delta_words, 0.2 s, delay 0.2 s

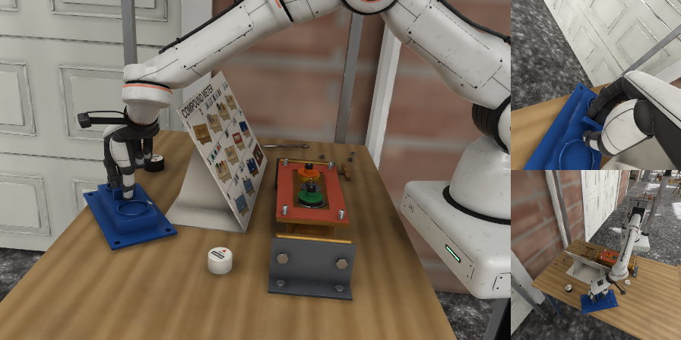R -269 450 894, 0 100 0, -51 0 86, 27, tips 22 42 177, 34 90 178, 9 90 178, -14 57 94, -30 55 84. Base. Camera 516, 2 40 92, 100 -6 0

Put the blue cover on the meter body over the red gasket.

R right 0 close 10t500506499i500496500m500496500r500500499l500500500 B500500500
